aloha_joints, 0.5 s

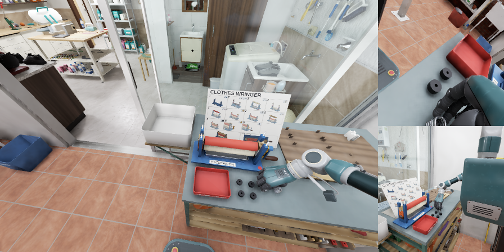R joints 76 76 -107 97 125 -60 -101, 386 -300 28, 0 1 -100, -20 98 1, 14, tips 15 32 124, 21 62 125, 3 60 126, -13 55 121, -28 57 109. Torso joints 794. Base. Camera 132 6 637, 69 10 -72, 14 -99 0
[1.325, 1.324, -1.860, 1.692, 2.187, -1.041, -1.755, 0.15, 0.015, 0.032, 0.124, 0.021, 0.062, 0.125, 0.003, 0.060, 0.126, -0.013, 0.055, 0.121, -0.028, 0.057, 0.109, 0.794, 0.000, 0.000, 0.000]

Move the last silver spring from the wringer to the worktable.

[1.322, 1.319, -1.860, 1.689, 2.187, -1.037, -1.754, 0.21, 0.015, 0.029, 0.125, 0.021, 0.064, 0.125, 0.003, 0.063, 0.126, -0.013, 0.058, 0.121, -0.028, 0.060, 0.109, 0.794, 0.000, 0.000, 0.000]
